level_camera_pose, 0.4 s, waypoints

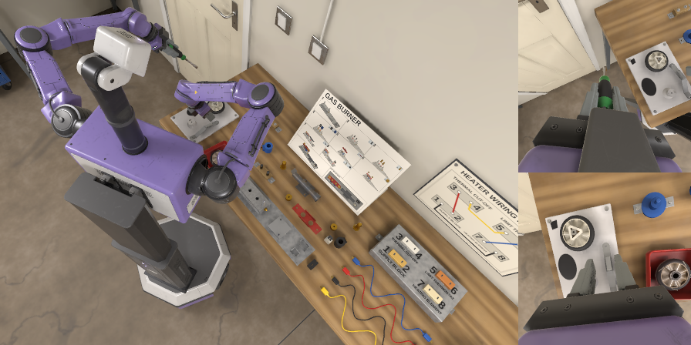R -137 1149 843, 27 93 24, 64 1 -77, 36. L -285 1038 1078, 54 82 20, 12 16 -98, 25. Base. Camera 1250, 6 89 45, 100 -7 0
R466787461527593524564501423036 L429760520554582520512516402025 B500500500

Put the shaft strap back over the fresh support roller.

R465803459529592525564500424036 L429760520554582520512516402009
